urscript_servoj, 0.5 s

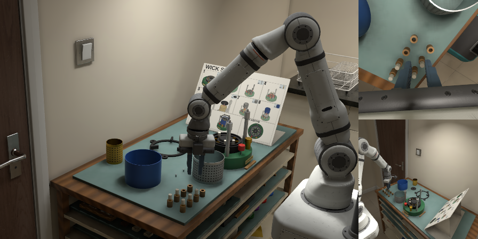R joints -26 18 121 0 41 80, 447 192 112, 1 0 -100, -80 -60 -1, 24. Torso joints 508. Base. Camera -226 1359 815, 50 -79 -36, -83 -55 5
servoj([-0.4609, 0.3089, 2.1106, -0.0039, 0.7149, 1.3880])
rq_move(199)
set_torso([0.508])
set_base([0.000, 0.000, 0.0000])

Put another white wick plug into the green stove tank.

servoj([-0.5215, 0.3321, 2.1627, -0.0100, 0.6433, 1.4701])
